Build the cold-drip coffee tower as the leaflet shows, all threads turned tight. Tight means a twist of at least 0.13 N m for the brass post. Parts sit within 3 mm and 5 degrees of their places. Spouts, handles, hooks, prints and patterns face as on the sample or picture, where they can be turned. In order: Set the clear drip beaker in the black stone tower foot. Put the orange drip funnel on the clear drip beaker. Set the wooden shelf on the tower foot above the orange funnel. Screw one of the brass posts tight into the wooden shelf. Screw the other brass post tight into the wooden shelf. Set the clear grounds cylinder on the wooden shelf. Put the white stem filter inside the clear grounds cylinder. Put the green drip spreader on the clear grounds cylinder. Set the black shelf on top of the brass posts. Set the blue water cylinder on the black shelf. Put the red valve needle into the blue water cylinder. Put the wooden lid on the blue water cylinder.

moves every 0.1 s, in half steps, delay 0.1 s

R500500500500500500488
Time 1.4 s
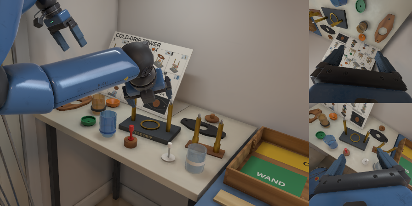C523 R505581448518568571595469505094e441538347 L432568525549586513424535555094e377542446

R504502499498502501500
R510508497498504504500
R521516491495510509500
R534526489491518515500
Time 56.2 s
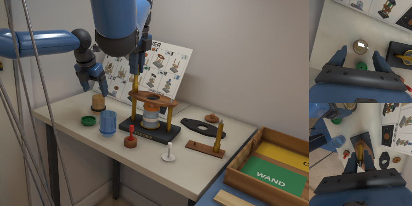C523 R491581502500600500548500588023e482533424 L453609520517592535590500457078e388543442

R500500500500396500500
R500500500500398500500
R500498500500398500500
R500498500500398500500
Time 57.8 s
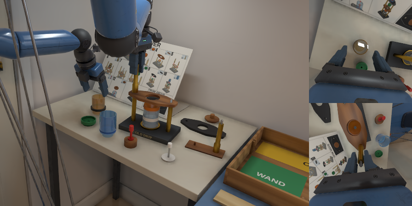C523 R491581502500600500459500409023e482533424 L453609520517592535590500457078e388543442

R500500500500396500500
R500500500500396500500
R500498500500398500500
R499498498500398500500
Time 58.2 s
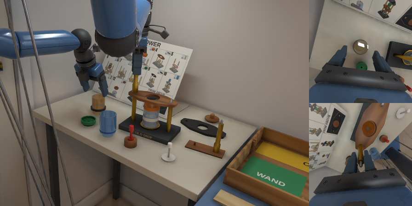C523 R491581502500600500526500403023e482533424 L453609520517592535590500457078e388543442

R500498500500404500500
R502500499500440500500
R502500499500478500500
hold
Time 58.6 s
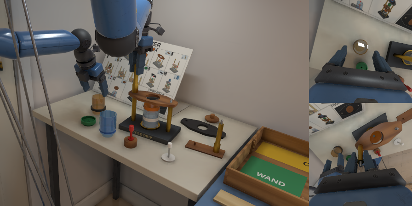C523 R491580502500600500574500432023e482533424 L453609520517592535590500457078e388543442

R500500500500500500477
hold
hold
hold
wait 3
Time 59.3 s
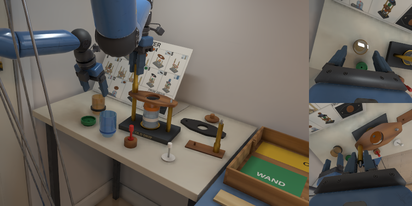C523 R491581502500600500574500432016e482533424 L453609520517592535590500457078e388543442

hold
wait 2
R499500498500544500500
R499500498500588500500
R499500498500602500500
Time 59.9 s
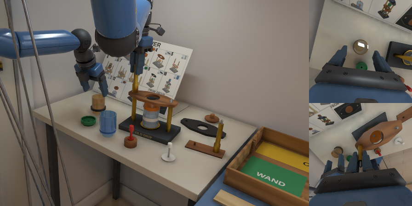C523 R491581502500600500556500417016e482533424 L453609520517592535590500457078e388543442

R500500500500602500500
R500500500500602500500
R500500500500602500500
R498500501500604500500
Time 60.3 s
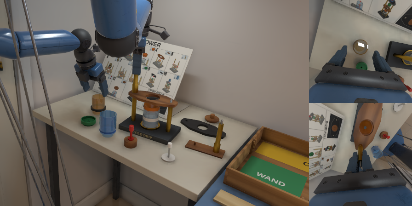C523 R491581502500600500492500400016e482533423 L453609519517592535590500457078e388543442

R498500501500604500500
R498500501500602500500
R498500501500602500500
R500500503500604500500
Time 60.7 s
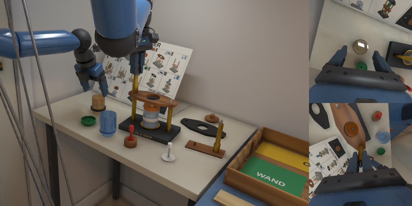C523 R491581502500600500424500435016e482533423 L453609519517592535590500457078e388543442

R500500503500604500500
R500500503500604500500
R501500502500602500500
R501500502500602500500
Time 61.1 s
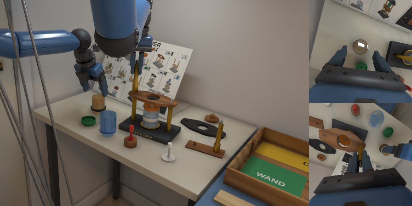C523 R491581502500600500401500516016e482533423 L453609519517592535590500457078e388543442

R501500502500604500500
R501500502500604500500
R503500503500604500500
R503500503500602500500
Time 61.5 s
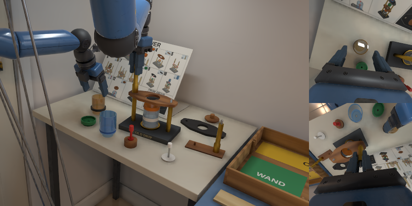C523 R491581502500600500441500581016e482533423 L453609520517592535590500457078e388543442

R501500502500602500500
R503500500500604500500
R503500500500604500500
R503500500500604500500
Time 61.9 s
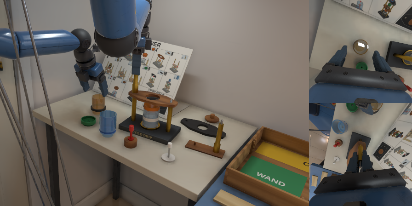C523 R491581502500600500515500599016e482533423 L453609520517592535590500457078e388543442

R503500500500604500500
R503500500500602500500
R503500500500602500500
R502500499500604500500
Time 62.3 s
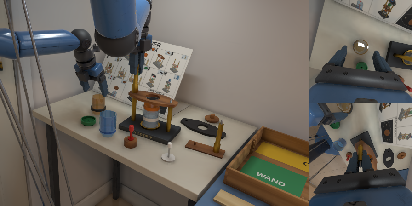C523 R491581502500600500580500560016e482533424 L453609520517592535590500457078e388543442

R502500499500596500510
R502500499500560500508
hold
R502500499500504500500
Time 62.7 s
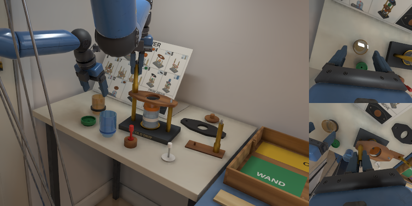C523 R491581502500600500600500508016e482533424 L453609520517592535590500457078e388543442

hold
hold
R500498500500492500500
R500498500500456500500
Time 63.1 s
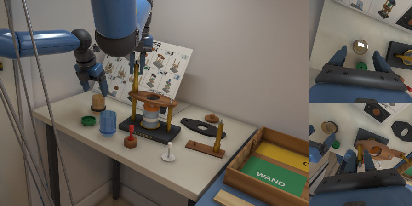C523 R491581502500600500600500507024e482533424 L453609520517592535590500457078e388543442

R500500500500418500500
R499500498500400500500
R499500498500398500500
R500500500500396500500
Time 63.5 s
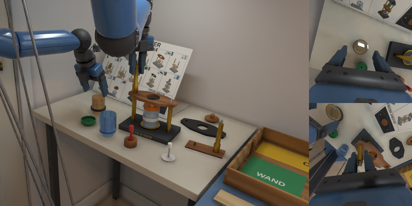C523 R491581502500600500577500563024e482533423 L453609520517592535590500457078e388543442

R500500500500396500500
R500498500500398500500
R500498500500398500500
R500500500500396500500
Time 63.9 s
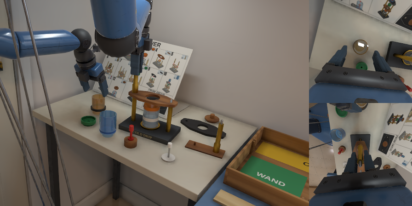C523 R491581502500600500510500599024e482533423 L453609520517592535590500457078e388543442

R500500500500396500500
R500500500500398500500
R500500500500398500500
R499500498498398501500
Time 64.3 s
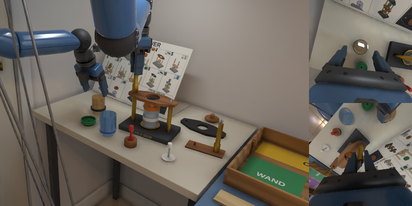C523 R491581502500600500437500578024e482533423 L453609520517592535590500457078e388543442

R499498498498396501500
R500498500500396500500
R500500500500398500500
R500500500500398500500
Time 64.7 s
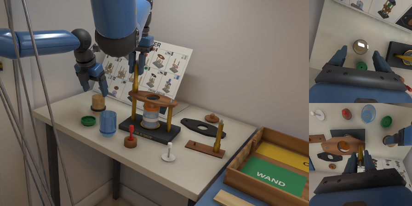C523 R491581502500600500402500521024e482533424 L453609520517592535590500457078e388543442

R500498500500396500500
R500498500500396500500
R500500500500398500500
R500500500500398500500
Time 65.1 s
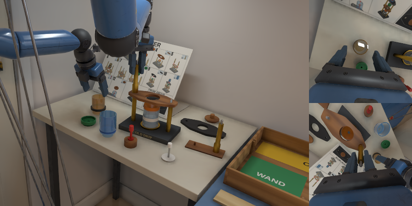C523 R491581502500600500416500446024e482533424 L453609520517592535590500457078e388543442

R500500500500396500500
R500500500500396500500
R500500500500398500500
R500498500500398500500
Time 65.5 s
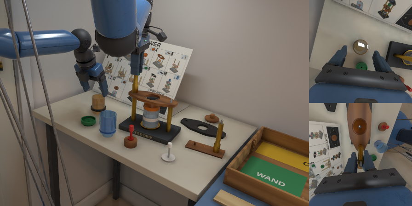C523 R491581502500600500488500401024e482533424 L453609520517592535590500457078e388543442

R499498498500396500500
R499500498500396500500
R500500500500404500500
R500500500500440500500
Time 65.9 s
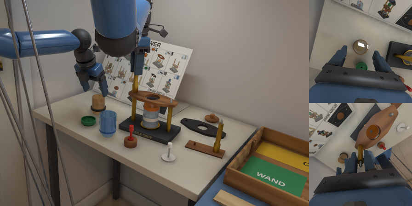C523 R491581502500600500553499415024e482533424 L453609520517592535590500457078e388543442

hold
hold
R500500500500500500477
hold
hold
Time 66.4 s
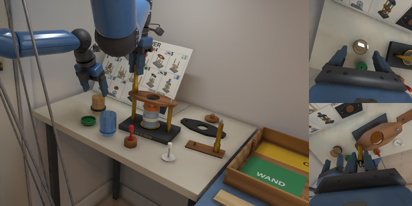C523 R491581502500600500573499432024e482533424 L453609520517592535590500457078e388543442

hold
hold
hold
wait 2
R500498500500542500500
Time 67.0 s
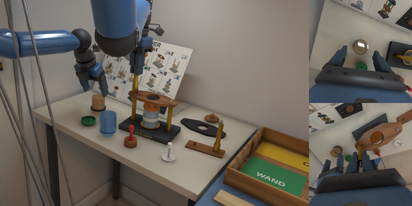C523 R491581502500600500573500432016e482533424 L453609520517592535590500457078e388543442

R500498500500584500500
R500498500500600500500
R500498500500602500500
R500498500500602500500
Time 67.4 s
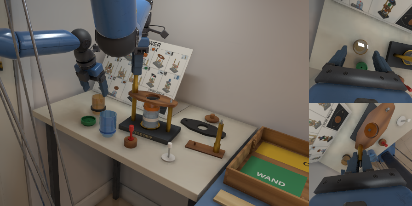C523 R491581502500600500522500403016e482533424 L453609520517592535590500457078e388543442

R500498500500600500500
R500498500500600500500
R500498500500600500500
R498498501500600500500
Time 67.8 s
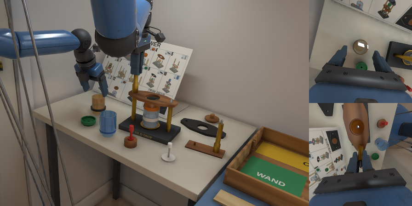C523 R491581502500600500441500419016e482533423 L453609520517592535590500457078e388543442

R498498501500602500500
R501498502500602500500
R501498502500600500500
R501498502500600500500
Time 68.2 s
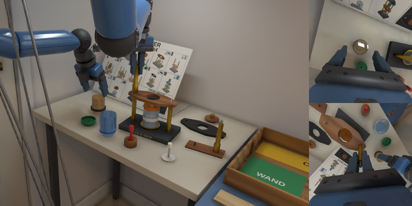C523 R491581502500600500402500482016e482533423 L453609519517592535590500457078e388543442

R501498502500600500500
R501498502500602500500
R501498502500602500500
R501500502500600500500
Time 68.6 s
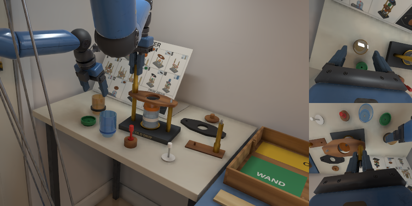C523 R491581502500600500417500555016e482533423 L453609520517592535590500457078e388543442

R501500502500600500500
R501500502500602500500
R501500502500602500500
R503500500500604500500
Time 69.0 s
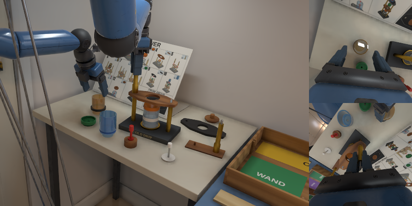C523 R491581502500600500478500598016e482533423 L453609520517592535590500457078e388543442

R503500500500608500500
R503502500500610500500
R503502500500608500500
R503504500500608500500
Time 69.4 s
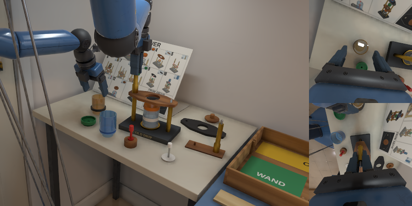C523 R491581502500600500547500588016e482533423 L453609520517592535590500457078e388543442

R503504500500608500500
R502504499500610500500
R502506499500602500500
R502506499500564500500
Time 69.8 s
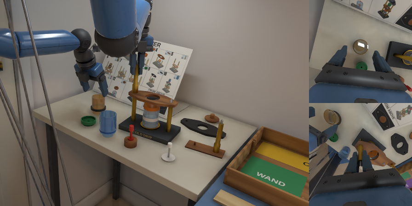C523 R491581502500600500596500527016e482533423 L453609519517592535590500457078e388543442

R502504499500524500500
hold
hold
R502504499499500498513
hold
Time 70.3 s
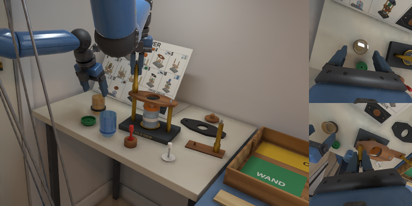C523 R491581502500600501600500508015e482533423 L453609519517592535590500457078e388543442

hold
hold
hold
hold
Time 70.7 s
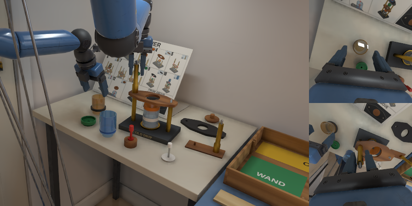C523 R491582502500600500600499508029e482533423 L453609520517592535590500457078e388543442

hold
hold
hold
hold
R500492500
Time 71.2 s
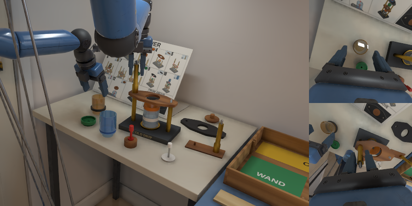C523 R491582502501600500600499508029e482533423 L453609520517592535590500457078e388543442

R500480500
R500460500
R500442500501500502500
R500434503508500501500
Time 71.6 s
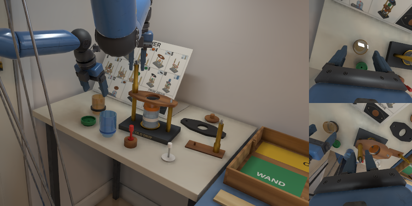C523 R491574502500600501600500508029e482533424 L453609520517592535590500457078e388543442

R503436503514500499500
R509454498516492497500
R521478491515482496500
R539504481507468496500
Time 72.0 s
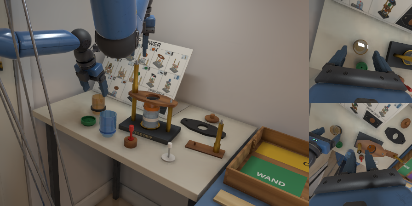C523 R493564502502599512599497515029e483534421 L453609520517592535590500457078e388543442

R552520472499454496516
R566530467495444494500
R572536462496438493500
R573536460495434494500
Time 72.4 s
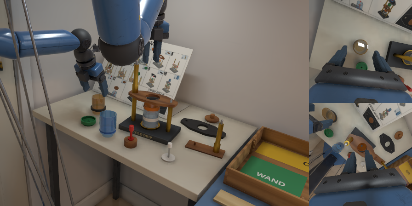C523 R507570495501599511585493552035e486537415 L453609520517592535590500457078e388543442

R572534459495434494500
R572536459495434494500
R573536460495434494500
R573534460495434494500
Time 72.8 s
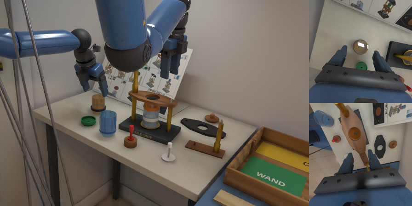C523 R523578486500600507549493587045e491538411 L453609520517592535590500457078e388543442

R573534460496434495500
R573536460496434495500
R573536460496434495500
R572534459495434497500
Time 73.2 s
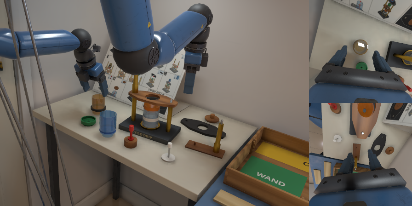C523 R539586477500600505501495600045e495538408 L453609520517592535590500457078e388543442

R573534460495434497500
R573534460496436498500
R569532461496438498500
R560528466496446498500
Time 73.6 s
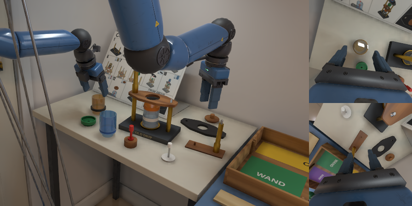C523 R555594468500600501455499589045e501536408 L453609520517592535590500457078e388543442

R549522475499456498500
R532514482499470498500
R520508489499482498500
R509502495500492500500
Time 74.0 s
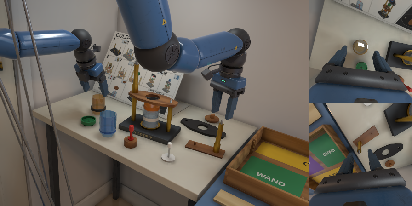C523 R563597464500600500435500576045e505535409 L453609520517592535590500457078e388543442

R502500499500498500500
hold
hold
hold
hold
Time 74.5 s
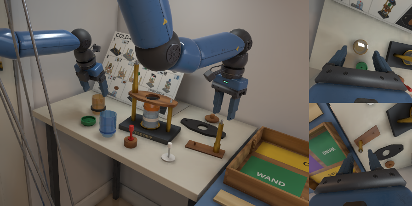C523 R563597464500600500433500575045e506535409 L453609520517592535590500457078e388543442

hold
R498508501
R498522501
R500538500
R500550500
R500550500
